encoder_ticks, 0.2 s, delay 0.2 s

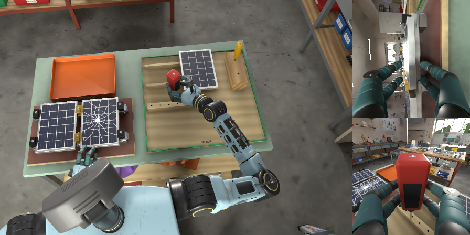R joints -8 58 6 118 81 -29 67, 550 -275 1154, 82 50 -27, 53 -85 3, 34, tips 19 -24 130, 19 26 131, -19 25 131, -19 -25 131. L joints -11 51 -49 117 100 33 -69, 419 124 957, 91 -39 -17, -16 7 -99, 36, tips 19 26 131, 19 -26 131, -19 -26 131, -19 26 131. Torso joints 823. Base. Camera -80 -133 2145, 44 -11 -89, -23 -97 1
1955,2710,2115,3393,2970,1722,2810,34,19,-24,130,19,26,131,-19,25,131,-19,-25,131,1924,2624,1492,3384,3188,2422,1259,36,19,26,131,19,-26,131,-19,-26,131,-19,26,131,823,0,0,2048

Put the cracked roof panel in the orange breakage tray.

1954,2711,2117,3395,2970,1722,2811,20,19,13,108,19,-27,91,-19,-28,91,-19,27,91,1981,2560,1489,3327,3236,2389,1210,30,19,21,131,19,-21,131,-19,-21,131,-19,21,131,823,0,0,2048
